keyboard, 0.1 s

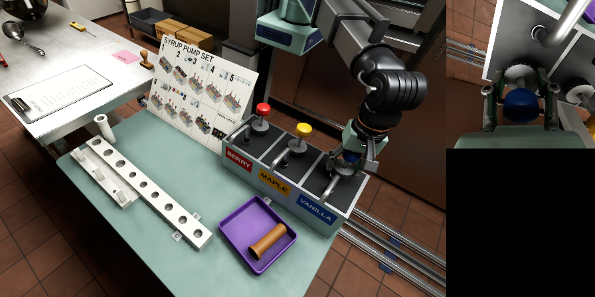R 312 471 361, 0 100 0, -96 0 27, 51. Base. Camera 634, 1 75 66, 100 -2 0

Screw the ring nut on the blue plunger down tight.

> f1 e7 x10
